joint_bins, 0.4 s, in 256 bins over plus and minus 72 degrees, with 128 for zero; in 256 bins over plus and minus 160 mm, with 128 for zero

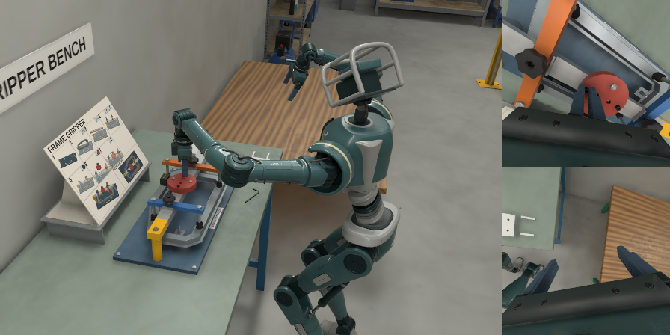R joints 129 66 -103 105 -86 90 -4, 477 -340 255, 40 -4 -92, 61 -73 30, 110. L joints 108 56 -98 80 -82 100 -116, 506 374 163, -1 1 -100, -63 77 2, 8. Torso joints 337. Base. Camera -434 1545 1086, 43 -74 -51, -85 -52 5

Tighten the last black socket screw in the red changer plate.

128 128 128 128 128 128 128 255 126 128 131 127 127 129 89 0 128 128 128 128
